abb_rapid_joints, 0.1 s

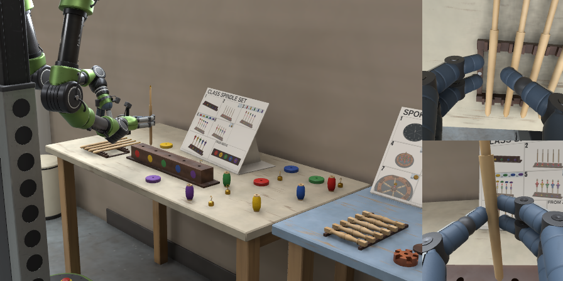R joints -21 -28 93 139 -31 -53, 442 -97 190, 100 0 -3, 0 -100 0, 7, tips 0 -12 145, 12 12 147, -12 12 147. L joints 15 6 83 38 -102 73, 481 260 86, 0 0 -100, -9 -100 0, 17, tips 0 17 145, 12 -17 146, -12 -17 146. Torso joints 741. Base. Camera -1058 -1915 740, 69 68 -26, 70 -71 0
T_ROB_R: MoveAbsJ [-20.7,-28.5,93.2,138.9,-30.7,-52.5], vmax, fine, tool0;
T_ROB_R: g_MoveTo 6.9;
T_ROB_R: Set_thumb [0.0,-12.3,145.2];
T_ROB_R: Set_index [11.5,11.7,146.6];
T_ROB_R: Set_middle [-11.5,11.7,146.6];
T_ROB_L: MoveAbsJ [15.1,6.2,82.7,38.1,-101.7,73.4], vmax, fine, tool0;
T_ROB_L: g_MoveTo 16.7;
T_ROB_L: Set_thumb [0.0,16.7,144.7];
T_ROB_L: Set_index [11.5,-17.1,146.1];
T_ROB_L: Set_middle [-11.5,-17.1,146.1];
Set_torso [741.0];
Set_base [0.0,0.0,0.0];

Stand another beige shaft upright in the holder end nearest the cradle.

T_ROB_R: MoveAbsJ [-20.1,-27.9,91.3,141.1,-32.8,-55.7], vmax, fine, tool0;
T_ROB_R: g_MoveTo 0.0;
T_ROB_R: Set_thumb [0.0,-4.7,142.0];
T_ROB_R: Set_index [11.5,4.1,143.8];
T_ROB_R: Set_middle [-11.5,4.1,143.9];
T_ROB_L: MoveAbsJ [15.2,5.9,82.1,38.0,-100.9,73.1], vmax, fine, tool0;
T_ROB_L: g_MoveTo 18.0;
T_ROB_L: Set_thumb [0.0,18.6,145.6];
T_ROB_L: Set_index [11.5,-17.0,147.1];
T_ROB_L: Set_middle [-11.5,-17.0,147.1];
Set_base [0.0,0.1,0.0];
